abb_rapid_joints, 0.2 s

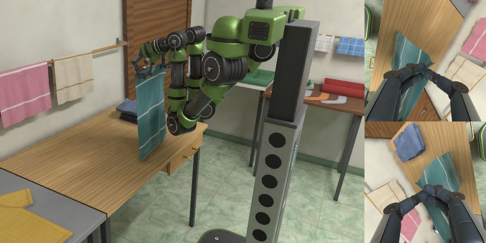R joints -31 32 143 -43 -109 -167, 503 -88 1231, 48 0 -88, -83 32 -46, 0, tips 0 -4 141, 12 6 144, -12 7 144. L joints -26 32 145 -39 -110 -168, 505 116 1230, 48 0 -88, 83 32 45, 0, tips 0 6 141, 12 -8 144, -12 -9 145. Torso joints 611. Base. Camera -284 1256 1631, 41 -82 -41, -88 -47 5
T_ROB_R: MoveAbsJ [-31.3,32.4,143.3,-42.7,-109.0,-167.1], vmax, fine, tool0;
T_ROB_R: g_MoveTo 0.0;
T_ROB_R: Set_thumb [0.0,-4.3,140.8];
T_ROB_R: Set_index [11.5,6.1,144.4];
T_ROB_R: Set_middle [-11.5,6.6,144.3];
T_ROB_L: MoveAbsJ [-26.5,31.9,145.1,-38.7,-109.8,-168.2], vmax, fine, tool0;
T_ROB_L: g_MoveTo 0.0;
T_ROB_L: Set_thumb [0.0,6.2,140.8];
T_ROB_L: Set_index [11.5,-7.8,143.8];
T_ROB_L: Set_middle [-11.5,-9.4,144.6];
Set_torso [611.5];
Set_base [0.0,0.0,0.0];

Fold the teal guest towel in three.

T_ROB_R: MoveAbsJ [-30.5,29.0,142.3,-41.0,-106.2,-164.3], vmax, fine, tool0;
T_ROB_R: Set_thumb [0.0,12.2,131.7];
T_ROB_R: Set_index [11.5,-10.1,136.1];
T_ROB_R: Set_middle [-11.5,-8.7,136.6];
T_ROB_L: MoveAbsJ [-25.8,28.4,144.2,-37.0,-106.6,-165.8], vmax, fine, tool0;
T_ROB_L: Set_thumb [0.0,-10.2,131.6];
T_ROB_L: Set_index [11.5,6.5,136.7];
T_ROB_L: Set_middle [-11.5,6.8,137.2];
Set_base [-0.1,0.0,0.0];
